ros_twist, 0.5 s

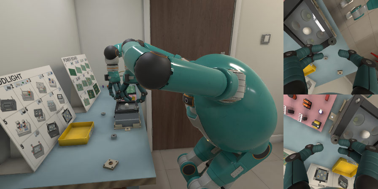R 528 -64 104, 0 0 -100, -51 86 0, 34, tips 0 -26 129, 12 25 131, -12 25 130. L 433 80 126, 0 0 -100, -80 60 0, 34, tips 0 26 130, 12 -25 131, -12 -25 131. Base. Camera 437 776 365, -6 -96 -28, -100 7 -3

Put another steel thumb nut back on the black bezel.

right_twist: {linear: {x: 0.085, y: -0.026, z: -0.010}, angular: {x: 0.01, y: 0.00, z: 1.93}}
right_gripper: {position: 0.033}
right_thumb: {thumb_x: 0.000, thumb_y: 0.000, thumb_z: 0.000}
right_index: {index_x: 0.000, index_y: 0.000, index_z: 0.000}
right_middle: {middle_x: 0.000, middle_y: 0.000, middle_z: 0.000}
left_twist: {linear: {x: 0.106, y: 0.095, z: 0.010}, angular: {x: 0.01, y: 0.00, z: 1.97}}
left_gripper: {position: 0.034}
left_thumb: {thumb_x: 0.000, thumb_y: 0.000, thumb_z: 0.000}
left_index: {index_x: 0.000, index_y: 0.000, index_z: 0.000}
left_middle: {middle_x: 0.000, middle_y: 0.000, middle_z: 0.000}
cmd_vel: {linear: {x: 0.000, y: 0.000}, angular: {z: 0.000}}
